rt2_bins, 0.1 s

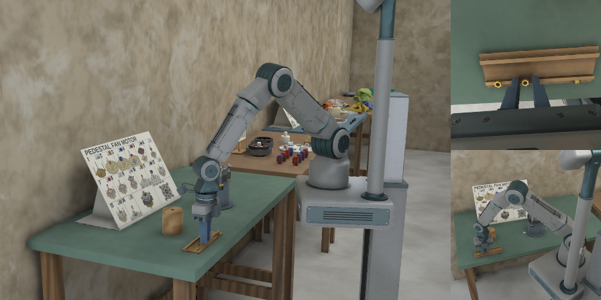R 475 340 846, 1 0 -100, -30 -96 -1, 19. Base. Camera 305 1854 1450, 7 -98 -21, -100 -7 1

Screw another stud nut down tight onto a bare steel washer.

0 128 128 128 128 128 128 235 128 128 128
